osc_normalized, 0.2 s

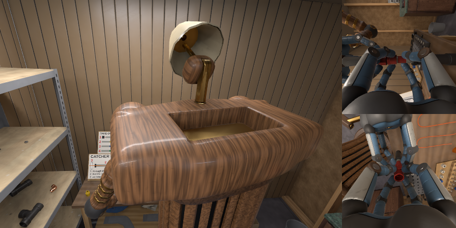R 401 -82 237, 1 -1 -100, 30 -95 1, 28, tips 0 -23 179, 23 0 178, -1 25 179, -24 -1 178. L 402 -74 171, -27 -96 0, -68 19 -71, 34, tips 0 24 177, 28 1 178, -1 -29 178, -24 -1 178. Base. Camera -453 298 1127, 86 -33 -39, -33 -94 5

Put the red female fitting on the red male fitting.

[-0.002, -0.007, 0.001, 0.000, 0.001, 0.696, 0.62, 0.000, -0.024, 0.002, 0.020, 0.002, 0.003, 0.003, 0.021, 0.004, -0.022, 0.006, 0.005, 0.000, -0.002, 0.000, 0.000, 0.000, 0.000, 0.81, -0.003, 0.007, 0.007, 0.000, 0.000, 0.000, 0.000, 0.000, 0.000, 0.000, 0.000, 0.000, 0.000, 0.000, 0.000]
